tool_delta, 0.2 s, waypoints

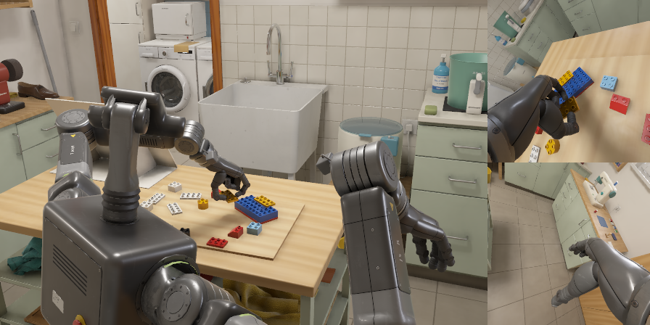R 235 455 688, 0 100 0, 87 0 49, 96, tips 15 -12 123, 21 106 124, 4 106 125, -13 107 122, -28 104 102. L -53 616 1295, -1 100 0, -90 -1 -43, 16, tips 17 -25 107, 17 -67 107, 6 -46 63, -10 -42 56, -22 -41 51. Base. Camera 687, -1 36 93, 100 3 0

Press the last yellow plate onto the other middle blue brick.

R500500500500500500500 L513461507501501489485t500493498i501507497m500500500r500500501l500500500 B500500500
